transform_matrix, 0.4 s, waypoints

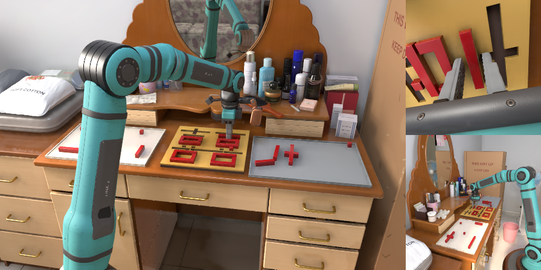R 670 -349 33, 0 0 -100, 100 -5 0, 26. Camera -554 -416 696, 87 12 -48, 13 -99 -2
matrix: 0.055 0.998 0.001 0.670 0.998 -0.055 0.004 -0.349 0.004 0.001 -1.000 0.033; gripper: 0.026

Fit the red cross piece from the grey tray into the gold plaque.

matrix: -0.024 1.000 -0.001 0.665 1.000 0.024 0.005 -0.360 0.005 0.000 -1.000 0.064
